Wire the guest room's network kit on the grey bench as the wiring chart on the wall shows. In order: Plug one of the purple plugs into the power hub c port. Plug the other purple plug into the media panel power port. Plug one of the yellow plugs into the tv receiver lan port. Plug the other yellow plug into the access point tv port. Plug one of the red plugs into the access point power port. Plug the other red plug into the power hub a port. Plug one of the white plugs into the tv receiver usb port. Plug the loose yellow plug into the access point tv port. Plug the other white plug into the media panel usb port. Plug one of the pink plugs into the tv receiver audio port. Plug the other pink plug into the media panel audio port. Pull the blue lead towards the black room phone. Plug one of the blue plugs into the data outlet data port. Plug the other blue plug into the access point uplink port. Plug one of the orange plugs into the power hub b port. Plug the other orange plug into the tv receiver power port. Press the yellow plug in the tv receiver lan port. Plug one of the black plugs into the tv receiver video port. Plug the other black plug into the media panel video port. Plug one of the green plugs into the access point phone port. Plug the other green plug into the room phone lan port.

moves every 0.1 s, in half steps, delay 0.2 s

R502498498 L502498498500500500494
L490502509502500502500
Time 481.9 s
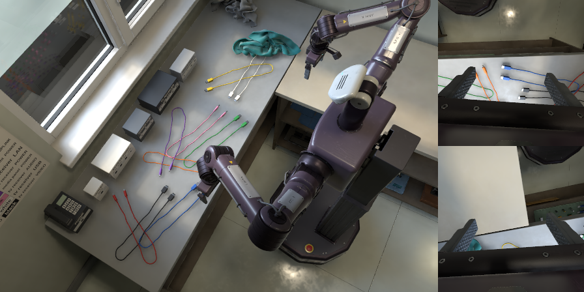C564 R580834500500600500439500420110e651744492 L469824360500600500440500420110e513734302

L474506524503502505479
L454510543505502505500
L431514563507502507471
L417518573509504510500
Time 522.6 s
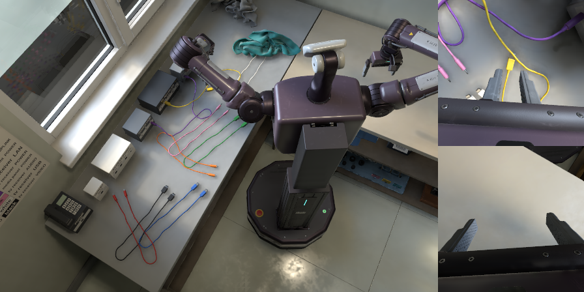C564 R647834487500600500400500500110e684744425 L457869516499600500470500595027e452746459

hold
hold
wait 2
L498498498
L496498497
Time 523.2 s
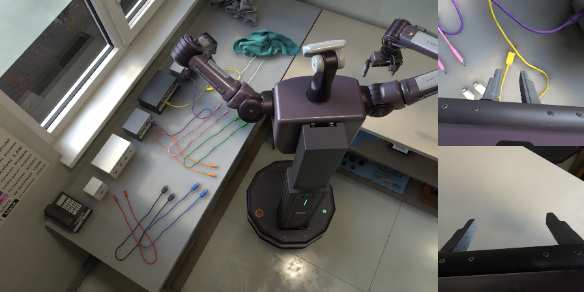C564 R647834487500600500400500500110e684744425 L459869517500600500467500594027e453747461

hold
hold
hold
L503514496502510500500
L505534497502520500500
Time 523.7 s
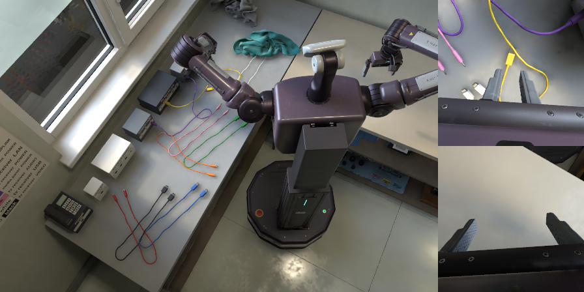C564 R647834487500600500400500500110e684744425 L458869517500600500467500594027e453747461

L505554495500526500500
L505564497500528498500
L503560496500520498500
L500546498
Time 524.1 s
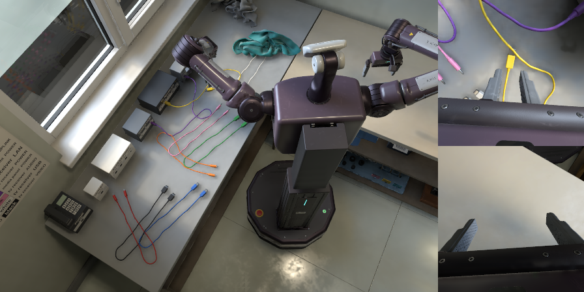C564 R647834487500600500400500500110e684744425 L459876517500600500479500598027e453750465

L500530498
L500520498
L500510498
hold
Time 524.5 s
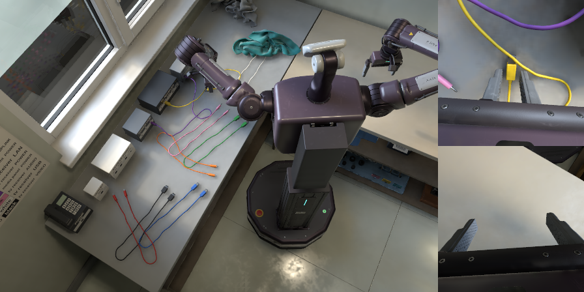C564 R647834487500600500400500500110e684744425 L460887517501600500488500599027e454757470

hold
L500498498500500500473
hold
hold
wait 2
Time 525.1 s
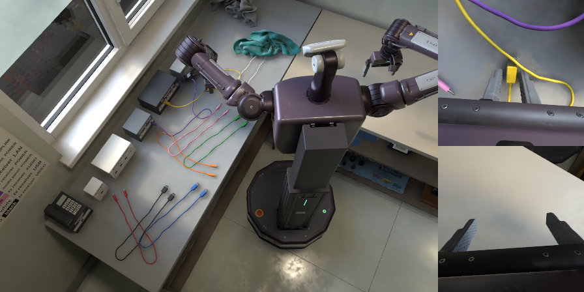C564 R647834487500600500400500500110e684744425 L460889517501600500488500599027e454758470

hold
hold
hold
L500476498
L497450493
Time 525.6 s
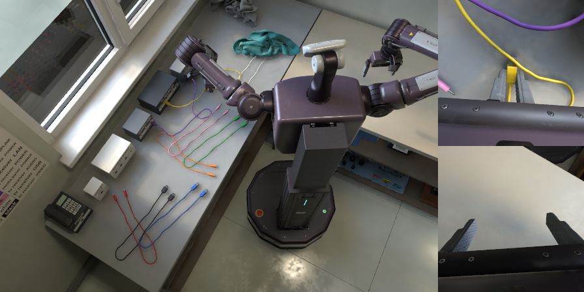C564 R647834487500600500400500500110e684744425 L460889517501600500488500599014e454758470

L480432472500504502500e493452458
L462428449500510502500e484446437
L444446424500512500500e476456423
L432470408500514498500e478468423
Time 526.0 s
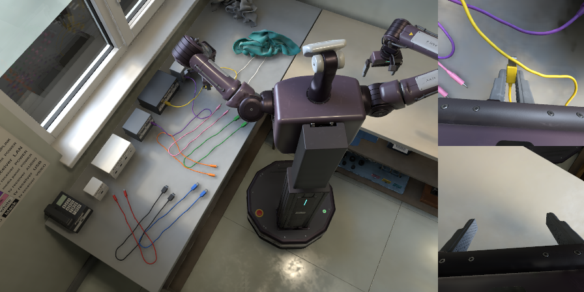C564 R647834487500600500400500501110e684744425 L458880514500600500489500599014e453751464

L429482405498516500500
L429484405498518502500
L427486405500518502500
L427486403500516500500e509470457
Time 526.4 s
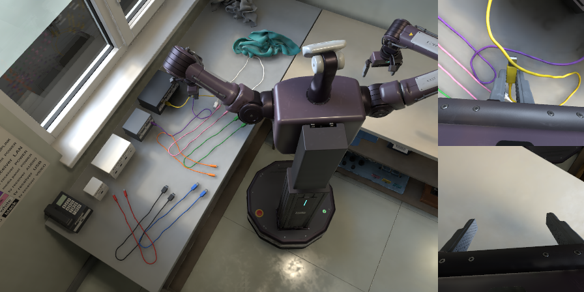C564 R647834487500600500400500500110e684744425 L443871496500600501500499600014e448743447

L427490401500516500500e511474469
L427494401500516500500e509482473
L427496403498516502500
L425498402498516502500
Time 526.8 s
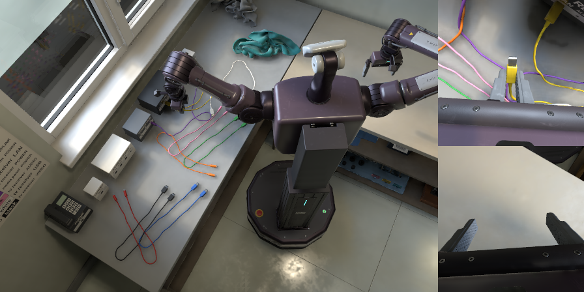C564 R647834487500600500400500500110e684744425 L425868473500600501515499599014e449736436

L427500403500516500500
L429504403500516500500
L427504403500518502500
L427504403502518502500
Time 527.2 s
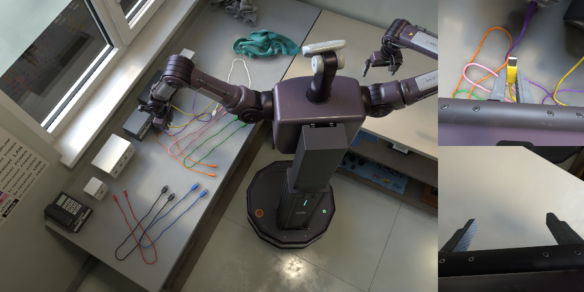C564 R647834487500600500400500500110e684744425 L408869452501600500527500596014e449735431

L427506403502516502500
L427508403500516502500
L429510405500516502500
L430514411502516502500
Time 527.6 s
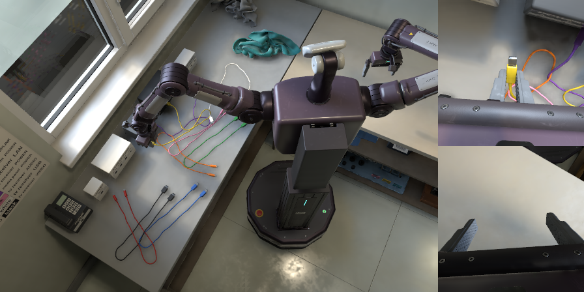C564 R647834487500600500400500500110e684744425 L393870433500600501538499592014e445741427

L434526436502512502500
L439540465500508502500
L455540490
L475530506
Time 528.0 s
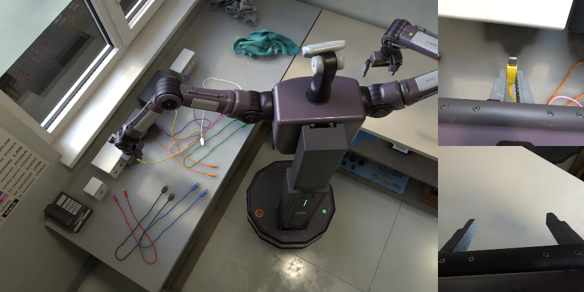C564 R647834487500600500400500500110e684744425 L377874415499600502549499587014e438753422

L489514504
L500502500
L502498498
hold
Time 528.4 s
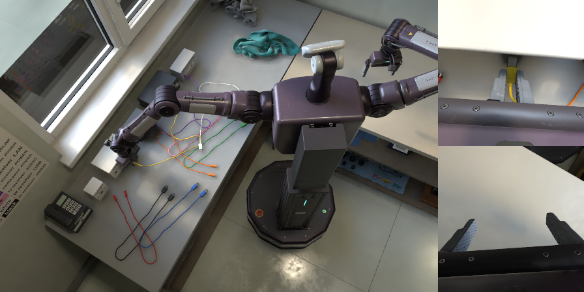C564 R647834487500600500400500501110e684744425 L370881415499600501550500586014e434763422

hold
L498498502
L493496503
L491496505
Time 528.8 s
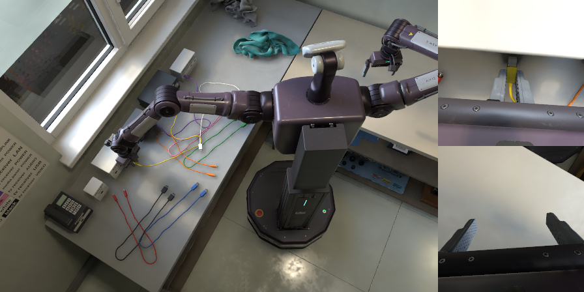C564 R647834487500600500400500500110e684744425 L370881415499600501550500587014e434763422

L491496505
L493496503
L491496503
L491498505
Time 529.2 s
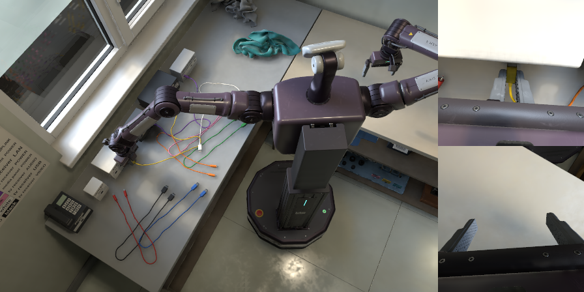C564 R647834487500600500400500500110e684744425 L368881416499600501550500587014e434764422

L491498505502502502500
L491498503
L489500504
L489500506
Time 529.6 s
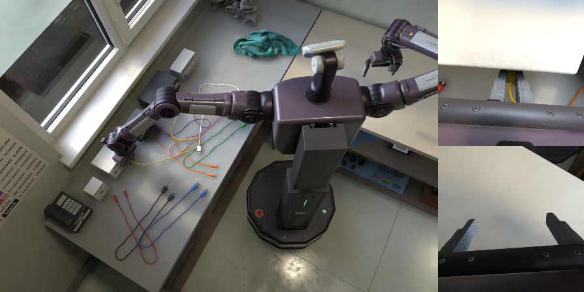C564 R647834487500600500400500500110e684744425 L366881417498600501551500586014e434765422

L487500508502500502500
L485500508501500504500
L482500509503500505500
L478500512
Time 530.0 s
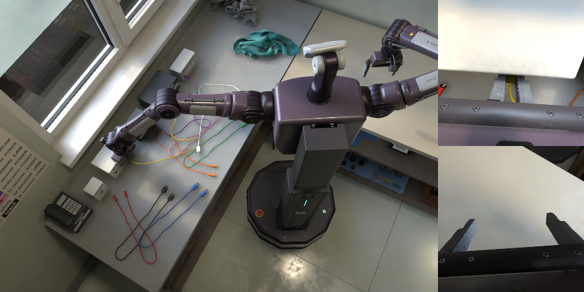C564 R648834487500600500400500500110e684744426 L365881418498600501551500586014e433767422

L476500512503500507500
L482500509
L491500505502500502500
L496500501
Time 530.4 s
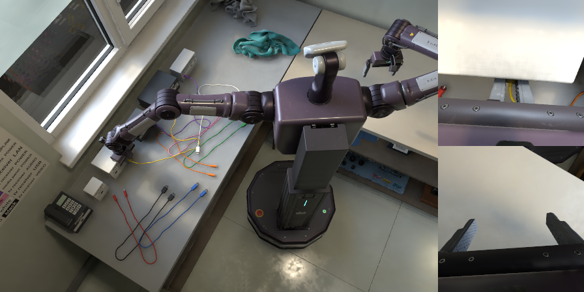C564 R648834487500600500400500500110e684744426 L363881419498600502550500586014e433768422

L500500500
L502498500502502500500
L502498500
L502498500500500500500
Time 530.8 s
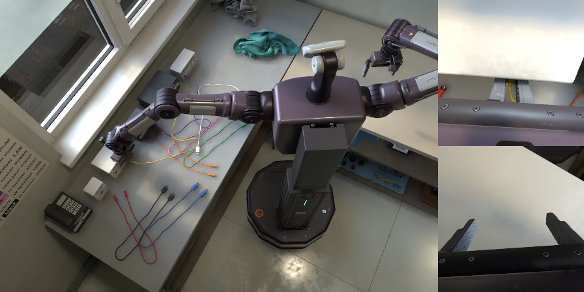C564 R647834487500600500400500501110e684744426 L363881419498600502550500587014e433767422

hold
hold
L502500500502500500510
L502500500502500500509
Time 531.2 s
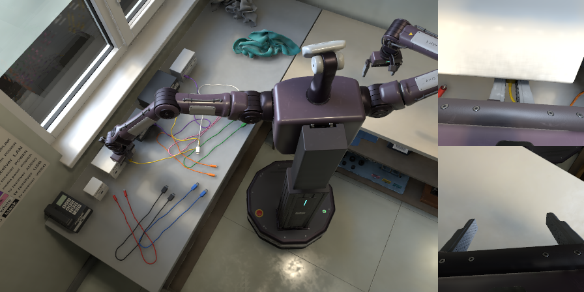C564 R647834487500600500400500501110e684744425 L363881419498600501550500587014e433767422

hold
hold
hold
hold
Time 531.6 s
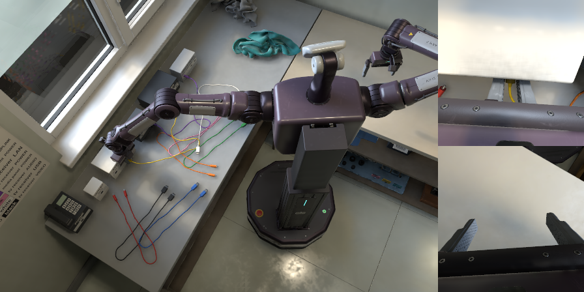C564 R647834487500600500400500501110e684744425 L364881419498600502550499587018e433767422

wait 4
L502496498
hold
hold
L505478497
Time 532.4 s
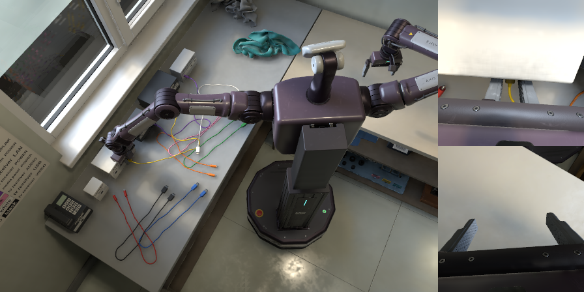C564 R647834487500600500400500500110e684744425 L364881419498600502550499587023e433767422

L509456493500496500500
L523450486500478500500
L538454478498456498500
L549460472499442496500
